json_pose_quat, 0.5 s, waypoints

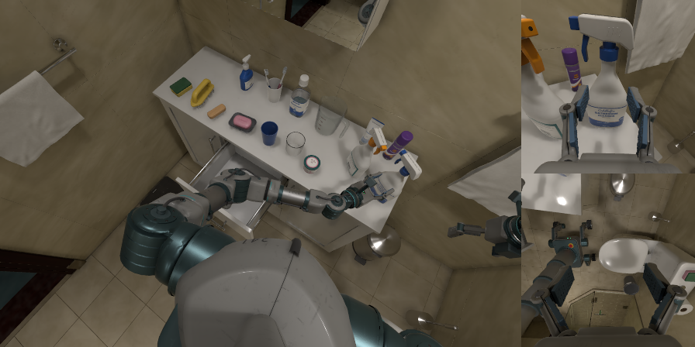R 363 -422 1171, 0 0 -100, 0 -100 0, 96. L 508 -218 1034, 77 -61 -17, -62 -78 0, 56. Camera 39 21 1821, 37 18 -91, 44 -90 0
{"right": {"position": [0.363, -0.422, 1.171], "rotation": [0.000, -1.000, 0.000, 0.001], "gripper": 0.096}, "left": {"position": [0.508, -0.218, 1.034], "rotation": [0.212, 0.722, -0.254, 0.608], "gripper": 0.056}}

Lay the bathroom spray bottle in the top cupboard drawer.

{"right": {"position": [0.364, -0.423, 1.171]}, "left": {"position": [0.565, -0.266, 1.030], "rotation": [0.212, 0.722, -0.254, 0.607]}}
